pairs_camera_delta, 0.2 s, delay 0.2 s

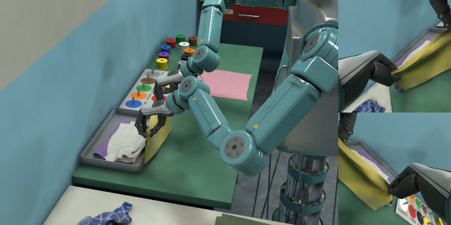R -22 -31 1672, -19 83 53, -95 -28 10, 0, tips 14 37 124, 21 43 123, 4 48 125. L -62 64 1514, -19 83 52, 95 28 -10, 0, tips 17 -41 122, 21 -55 125, 5 -55 124. Base. Camera 917, 2 -87 -49

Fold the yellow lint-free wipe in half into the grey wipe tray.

R: position x=-31 y=+9 z=+14 rotation rx=+0.0 ry=-0.1 rz=+0.1 grip=+1 thumb thumb_x=+3 thumb_y=+22 thumb_z=-9 index index_x=-1 index_y=-10 index_z=-5 middle middle_x=+1 middle_y=-8 middle_z=-4 | L: position x=-30 y=+11 z=+14 rotation rx=+0.1 ry=+0.0 rz=+0.1 thumb thumb_x=+1 thumb_y=-14 thumb_z=-5 index index_x=-1 index_y=+12 index_z=-5 middle middle_x=-1 middle_y=+4 middle_z=-2 | base forward=+0 left=+0 turn_left=+0.0
